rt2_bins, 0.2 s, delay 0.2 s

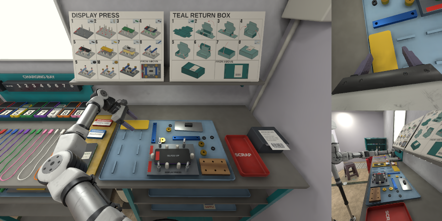R 809 183 40, -1 -63 -78, -100 0 1, 82. Base. Head 0 38. Camera 256 0 563, 79 0 -62, 0 -100 0

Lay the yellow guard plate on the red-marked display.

0 129 128 124 127 127 128 101 128 128 128 128 128
